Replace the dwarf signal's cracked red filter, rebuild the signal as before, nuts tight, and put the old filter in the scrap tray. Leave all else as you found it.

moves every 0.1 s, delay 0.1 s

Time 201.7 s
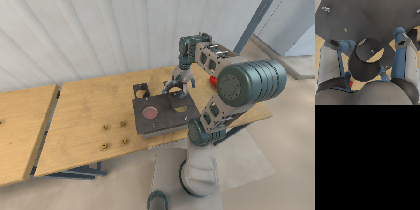C555 R532624360499600501476498597097t500445657i597500656m500561658r402500656e552545291 E507555

R512505461
R507508476
R503506490
R501502497
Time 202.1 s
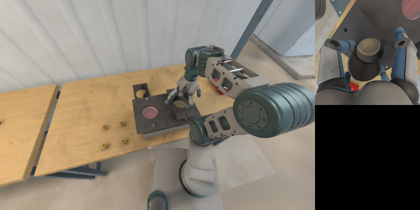C555 R536627349499600501476499597097t500445657i597500656m500561658r402500656e556547280 E507555

hold
hold
R499501500
R499504499
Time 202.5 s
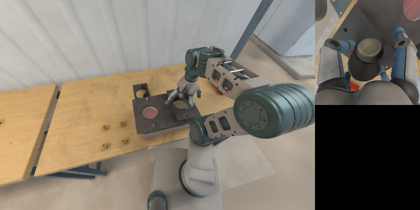C555 R536627349499600500476499597097t500445657i597500656m500561658r402500656e556547280 E507555

R500506500
R500507500
R500508500
R500509500
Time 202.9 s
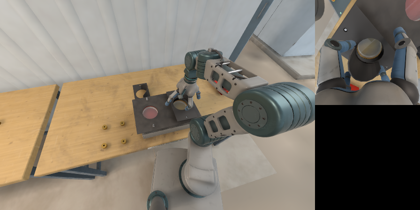C555 R536631348499600500476500597097t500445657i597500656m500561658r402500656e555547281 E507555

R500509500
R500508500
R500505499
hold
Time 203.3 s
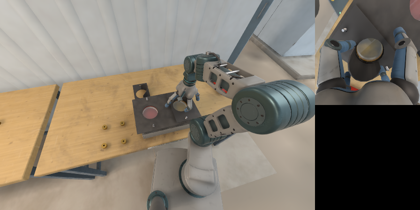C555 R536634348499600500476500597097t500445657i597500656m500561658r402500656e555547282 E507555

hold
hold
R500500500t500514498m500477497
Rt500501500m500501500
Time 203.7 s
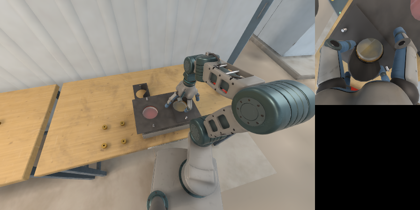C555 R536634348499600500476499597097t500444657i597500656m500561658r402500656e555547282 E507555

Rt500498500m500502500
Rt500496500m500504500
Rt500487500i508500496m500509500r492500496
Rt500483500i515500492m500513499r485500492
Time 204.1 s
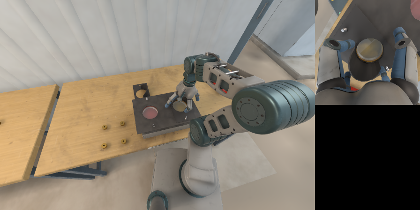C555 R536634348499600500476499597108t500439657i599500655m500566658r401500655e555547282 E507555

Rt500488500i515500491m500508499r485500491
Rt500496500i514500490m500502499r486500490
Ri513500490m500498500r487500490
Ri510500492r490500492
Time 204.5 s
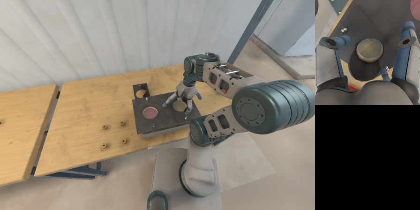C555 R536634348499600500476500597126t500428657i616500644m500573657r384500644e555547282 E507555

hold
Ri504500497r496500497
R500491500
R499477501
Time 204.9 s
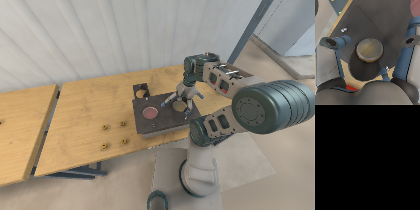C555 R536633348499600500476500597125t500428657i623500639m500572657r377500639e555547282 E507555

R495470504
R488473508
R479482515
R469491523
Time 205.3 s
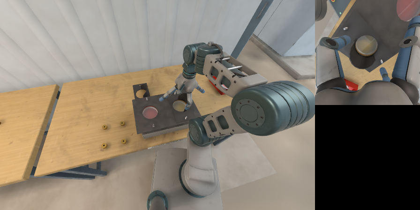C555 R531622352499600500476499597125t500428657i624500638m500572657r376500638e553547284 E507555

R462497527
R459499529
R459500529
R459500530
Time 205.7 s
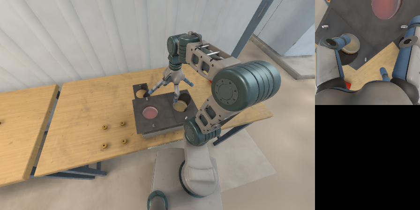C555 R516621362500600500476500597125t500428657i624500638m500572657r376500638e546545295 E507555

R459501530
R460503529
R461508528
R462513527
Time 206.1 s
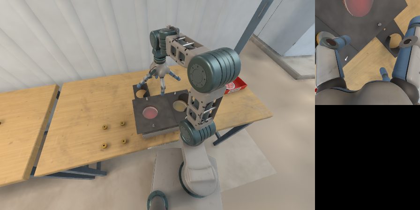C555 R497623376500600500476500597125t500428657i624500638m500572657r376500638e530547313 E507555

R463519526
R464523526501500500500
R464526526
R465526525
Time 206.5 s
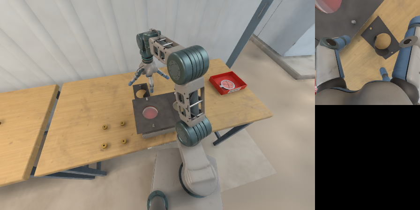C555 R483630386500600499476501597125t500428657i624500638m500572657r376500638e521552323 E507555

R469526522
R475526518
R484520512
R494509506
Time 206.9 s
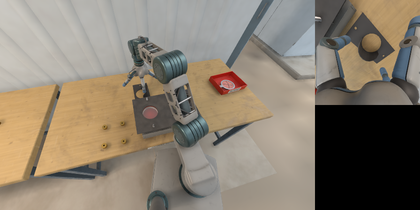C555 R470642394500600500476501597125t500428657i624500638m500572657r376500638e508563335 E507555

R500501502
hold
hold
R500513499
